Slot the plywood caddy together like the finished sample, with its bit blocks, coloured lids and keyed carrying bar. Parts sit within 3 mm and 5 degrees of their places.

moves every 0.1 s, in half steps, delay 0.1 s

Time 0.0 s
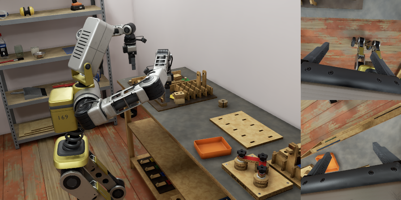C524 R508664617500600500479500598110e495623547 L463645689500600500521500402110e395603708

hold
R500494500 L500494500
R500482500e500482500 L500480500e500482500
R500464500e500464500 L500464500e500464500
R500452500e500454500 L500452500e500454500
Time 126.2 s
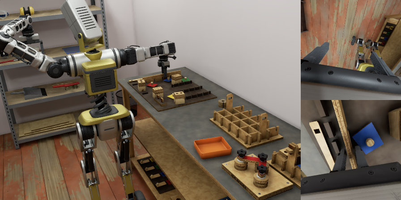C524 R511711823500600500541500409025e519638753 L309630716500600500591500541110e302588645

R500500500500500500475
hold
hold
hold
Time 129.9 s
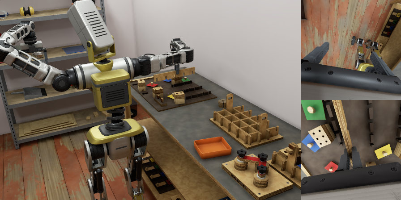C524 R532689772500600500541500409009e544635697 L331630665500600500591500541110e326588591

B440500500
B446500501
B453500501
B462500500
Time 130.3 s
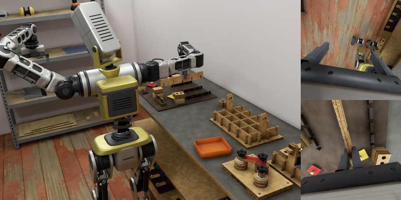C524 R544689748500600500541501409009e555635673 L342630640500600500591500541110e337588567

B471500500
B481500500
B491500500
hold
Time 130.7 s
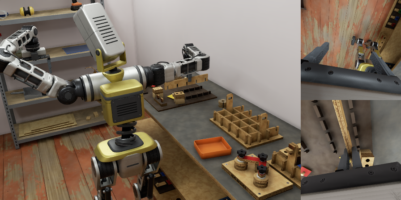C524 R550689733500600501541501409009e560635661 L349630625500600500591500541110e343588555

hold
hold
hold
R500480498
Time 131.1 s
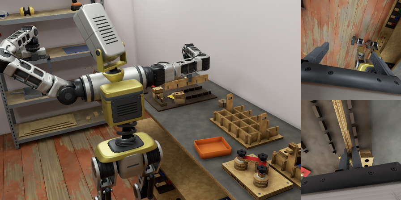C524 R550689733500600500541500409009e560635661 L349630625500600500591500541110e343588554

R502460496500502500500
R515436483500508500500
R528424463500516500500
R545432440500524500500
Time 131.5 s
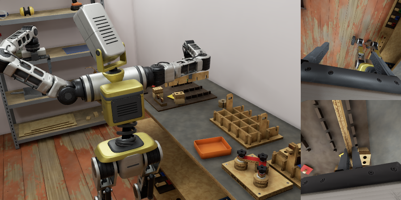C524 R551681731500600501539501408009e561634660 L349630625500600500591500541110e343588554

R560452423498532500500
R569474414498536500500
R569488412500538500500
R569494410500538500500
